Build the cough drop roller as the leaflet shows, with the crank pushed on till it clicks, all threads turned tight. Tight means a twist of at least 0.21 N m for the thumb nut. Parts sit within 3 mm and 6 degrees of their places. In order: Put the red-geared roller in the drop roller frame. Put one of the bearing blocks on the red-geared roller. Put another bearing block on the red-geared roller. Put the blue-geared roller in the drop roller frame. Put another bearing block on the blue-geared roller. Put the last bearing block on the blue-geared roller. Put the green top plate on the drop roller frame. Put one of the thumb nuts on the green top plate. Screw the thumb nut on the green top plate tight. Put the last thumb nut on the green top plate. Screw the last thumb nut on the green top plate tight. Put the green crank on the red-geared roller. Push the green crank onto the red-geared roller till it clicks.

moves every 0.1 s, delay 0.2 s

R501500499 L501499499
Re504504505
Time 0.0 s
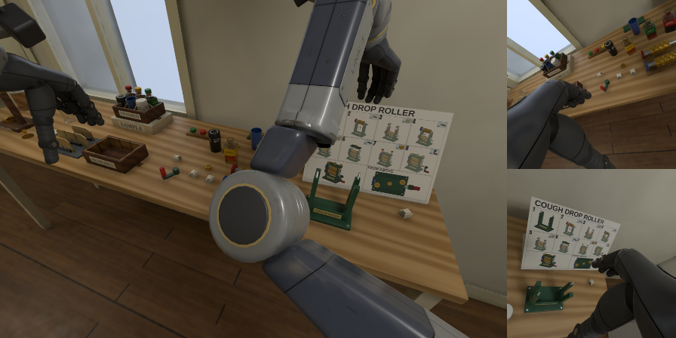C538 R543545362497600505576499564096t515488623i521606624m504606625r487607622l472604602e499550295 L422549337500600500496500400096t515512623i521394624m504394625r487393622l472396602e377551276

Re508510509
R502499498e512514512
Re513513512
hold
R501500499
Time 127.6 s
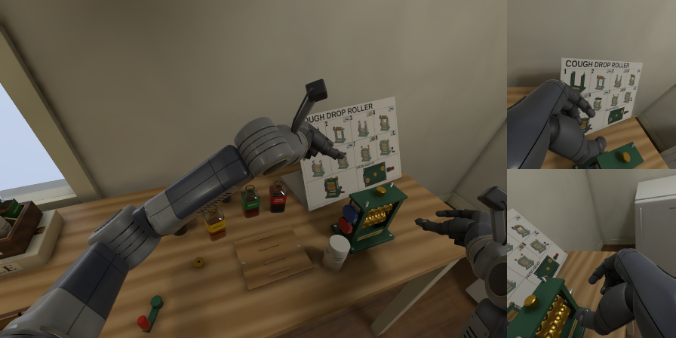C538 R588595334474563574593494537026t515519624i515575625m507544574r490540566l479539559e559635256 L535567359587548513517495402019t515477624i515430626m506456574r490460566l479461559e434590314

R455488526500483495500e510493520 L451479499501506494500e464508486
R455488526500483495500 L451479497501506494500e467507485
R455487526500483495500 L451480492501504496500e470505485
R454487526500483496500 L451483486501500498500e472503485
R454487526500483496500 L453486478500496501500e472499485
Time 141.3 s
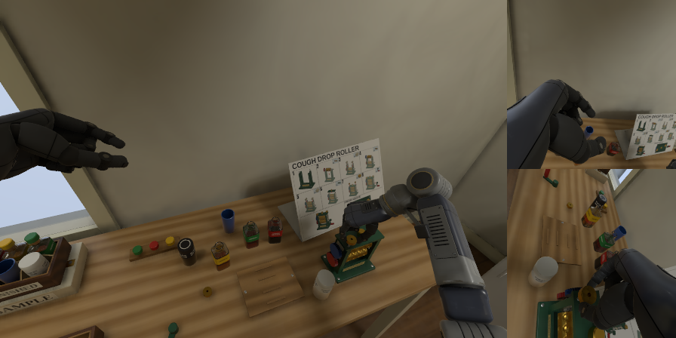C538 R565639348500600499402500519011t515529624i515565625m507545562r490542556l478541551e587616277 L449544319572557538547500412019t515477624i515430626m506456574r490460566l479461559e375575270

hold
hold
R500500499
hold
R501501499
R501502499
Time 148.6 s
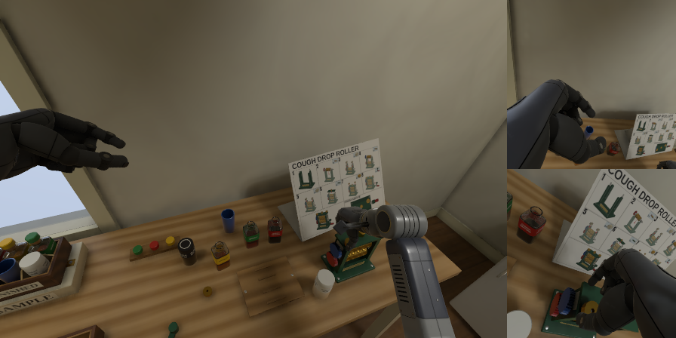C538 R561642356500600499488501599030t517513625i515571625m506543574r490540566l479539559e572630264 L449544319573557538547500412019t515477624i515430626m506456574r490460566l479461559e375575271

R521499503t496509499
R523500494t491507499
R518501485t489501500
R509502478t490495501
R497501478t494490502
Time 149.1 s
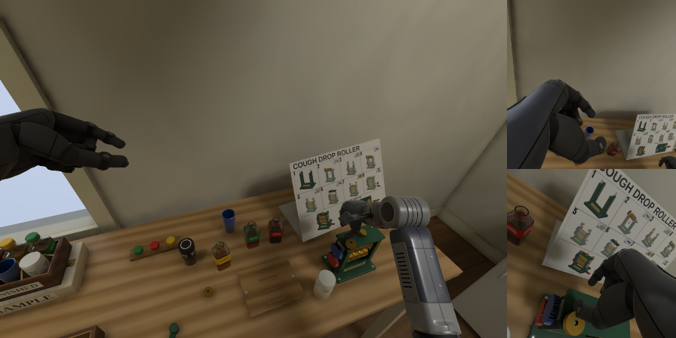C538 R568642357500600500488500599012t519531623i515571625m506543574r490540566l479539559e574629264 L449544319573557538547500412019t515477624i515430626m506456574r490460566l479461559e376575270

R487501483t498488502
R481501493t502489501
R479500503t506493501
R485500512t508498501e505495510
R494500517t508504500e509493513
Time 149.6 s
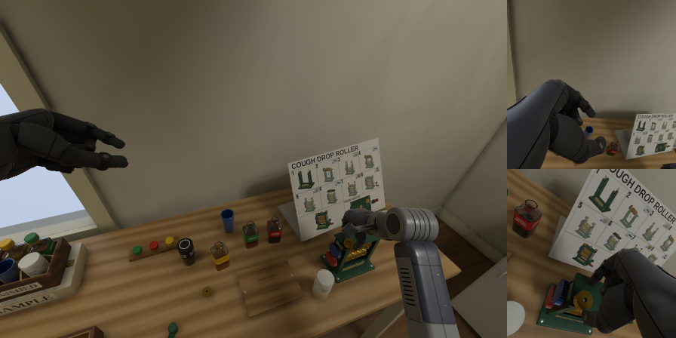C538 R562642352500600500488500599028t508515624i515571625m506543574r490540566l479539559e570631261 L449544319572557538547500412019t515477624i515430626m506456574r490460566l479461559e375575271

R506500517t505509500
R515500513t501511499
R521499503t497511499
R523500493t492508499
R517500484t490501500
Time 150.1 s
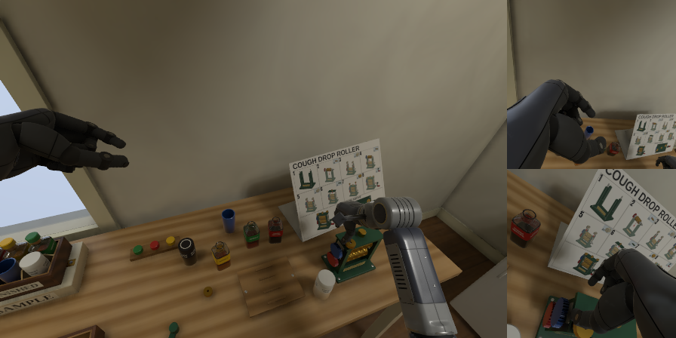C538 R564642359500600499488501599021t524521624i515571625m506543574r490540566l479539559e575628266 L449544319573557538547500412019t515477624i515430626m506456574r490460566l479461559e376575271

R509501478t491495501
R498501475t494489502
R489501476t498487502
R490501484t502488502
R496500494t504495501
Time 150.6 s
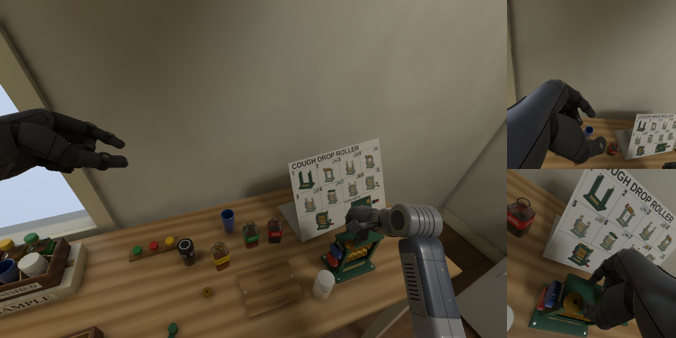C538 R567642351500600500488500599015t509527623i515571625m506543574r490540566l479539559e571632258 L448544319572557538547500412019t515477624i515430626m506456574r490460566l479461559e374575270

Rt504500500
R501500499
R500499500
R492499505
R485499512
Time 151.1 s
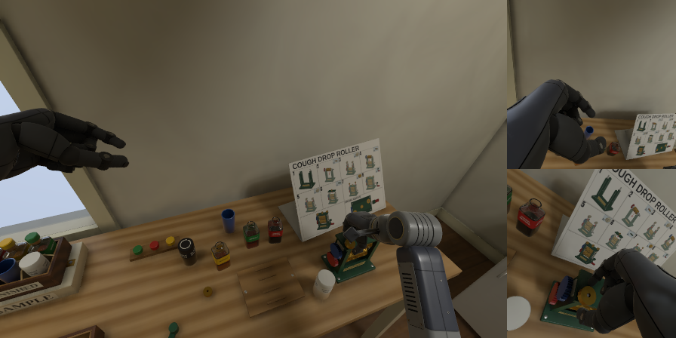C538 R566643348500600500488500599021t515521624i515571625m506543574r490540566l479539559e571632258 L449544319572557538547500412019t515477624i515430626m506456574r490460566l479461559e375575270

R488499517
R495499519t501504500
R506500517t500507500
R515500513t498508499
R521499503t495506499
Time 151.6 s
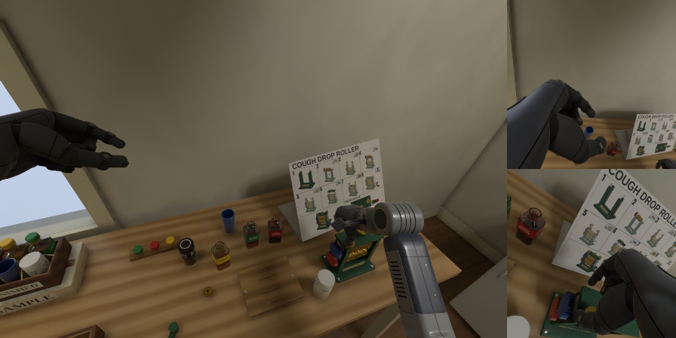C538 R561642357500600499487501599025t518518625i515571625m506543574r490540566l479539559e573629265 L449544319572557538547500412019t515477624i515430626m506456574r490460566l479461559e375575271

R523500493t493503499
R517500484t492498500
R508500478t493494501
R497500476t495489502
R489501476t500486503
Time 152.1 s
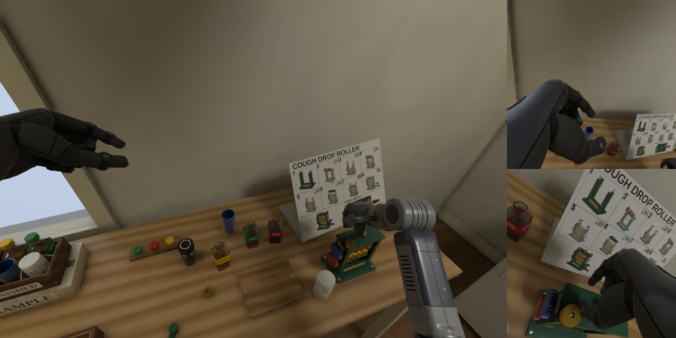C538 R568642354500600500488500599009t512533622i515571625m506543574r490540566l479539559e573630261 L448544319572557538547500412019t515477624i515430626m506456574r490460566l479461559e375575270

R490500485t503491502
R497500495t504498500
hold
Rt503502499
hold
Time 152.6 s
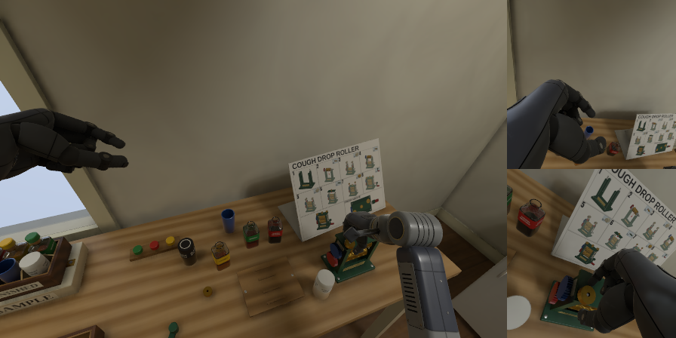C538 R566642348500600500488500599022t514521624i515571625m506543574r490540566l479539559e570632258 L449544319572557538547500412019t515477624i515430626m506456574r490460566l479461559e375575271

R501499498t501501500
R501499497
hold
hold
hold
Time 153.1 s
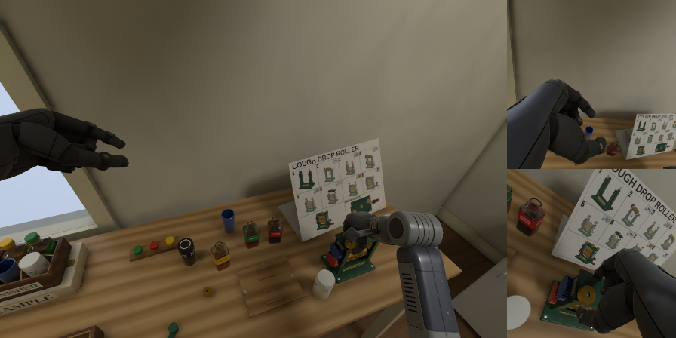C538 R566642348500600500488500599020t515522624i515571625m506543574r490540566l479539559e570632258 L449544319572557538547500412019t515477624i515430626m506456574r490460566l479461559e375575271

hold
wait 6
R500501500
R500503501
hold
hold
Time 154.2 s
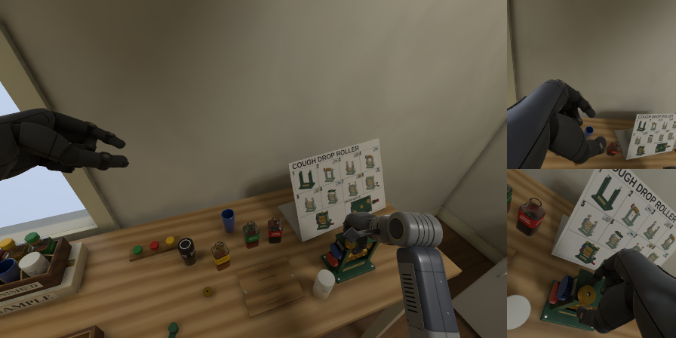C538 R566643349500600500488500599020t515522624i515571625m506543574r490540566l479539559e570632258 L449544319572557538547500412019t515477624i515430626m506456574r490460566l479461559e375575271

hold
Rt500504500i500496500
hold
Rt500504500i500496500
Rt500503500i500496500
Rt500503500i500496500
Rt500503500i500496500
